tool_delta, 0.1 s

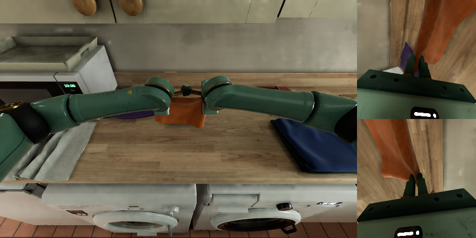R 103 368 467, 0 67 74, 0 -74 67, 8. L -55 369 465, 0 66 75, 0 75 -66, 11. Base. Head 0 46. Camera 1454, 0 72 70, 100 0 0

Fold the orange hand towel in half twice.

R500500500500500500498 L500500500500500500494 B500500500
